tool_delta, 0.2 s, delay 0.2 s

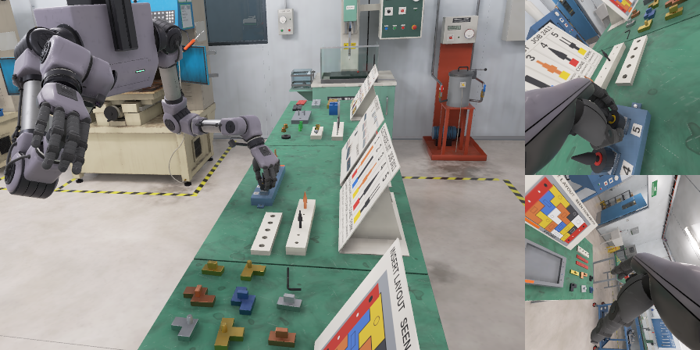R -350 223 646, -28 82 -50, 69 -19 -70, 96, tips 15 -12 123, 26 105 124, 5 106 125, -16 106 122, -40 102 103. L -29 600 1389, -1 100 0, -57 -1 82, 32, tips 15 -25 124, 23 -72 125, 5 -71 124, -11 -40 62, -27 -38 57. Base. Camera 666, -2 38 93, 100 6 0

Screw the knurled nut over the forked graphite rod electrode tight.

R500500500 L501500500500499409497t500497501i500505500m500503501r500500504l500500503 B500500500
